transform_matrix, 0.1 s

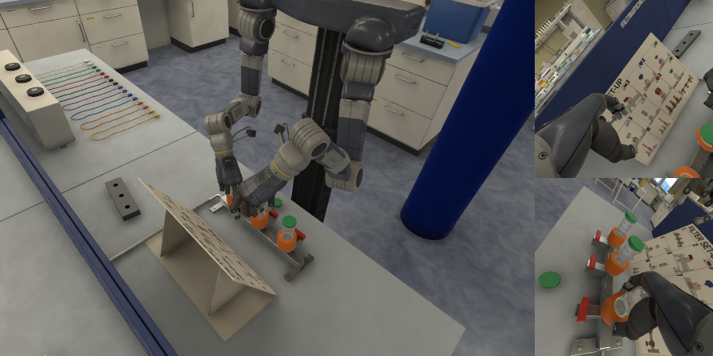R 391 29 107, -1 0 -100, 41 91 0, 51, tips 14 13 124, 23 79 125, 6 78 125, -10 41 58, -21 41 52. L 501 239 282, 0 0 -100, -90 44 0, 56, tips 15 -11 124, 24 -82 126, 6 -82 125, -10 -40 66, -22 -39 59. Base. Camera 875 627 895, -53 -50 -68, -71 70 4
right matrix: -0.914 0.405 -0.010 0.391 0.405 0.914 0.000 0.029 0.009 -0.004 -1.000 0.107; gripper: 0.051; thumb: 0.014 0.013 0.124; index: 0.023 0.079 0.125; middle: 0.006 0.078 0.125; ring: -0.010 0.041 0.058; little: -0.021 0.041 0.052
left matrix: -0.436 -0.900 -0.003 0.501 -0.900 0.436 0.002 0.239 -0.001 0.003 -1.000 0.282; gripper: 0.056; thumb: 0.015 -0.011 0.124; index: 0.024 -0.082 0.126; middle: 0.006 -0.082 0.125; ring: -0.010 -0.040 0.066; little: -0.022 -0.039 0.059
base: 0.000 0.000 0.000

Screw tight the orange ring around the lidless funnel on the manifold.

right matrix: -0.670 0.742 -0.003 0.391 0.742 0.670 -0.002 0.030 0.001 -0.004 -1.000 0.106; gripper: 0.036; thumb: 0.017 0.032 0.122; index: 0.023 0.069 0.124; middle: 0.006 0.069 0.123; ring: -0.010 0.042 0.057
left matrix: -0.436 -0.900 -0.003 0.501 -0.900 0.436 0.003 0.239 -0.001 0.003 -1.000 0.282; ring: -0.010 -0.040 0.065; little: -0.021 -0.040 0.059
